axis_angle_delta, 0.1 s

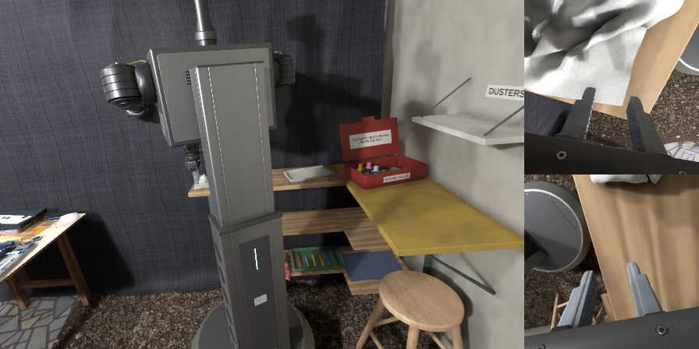R 392 -155 160, 0 0 -100, 91 -42 0, 34. L 506 36 44, 0 1 -100, -95 32 1, 36. Base. Camera -852 238 548, 86 -36 -36, -42 -90 -8

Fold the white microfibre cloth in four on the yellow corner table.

right position: 0.0 0.0 0.0
left position: 0.1 0.2 -0.4
base: 0.0 0.0 0.0
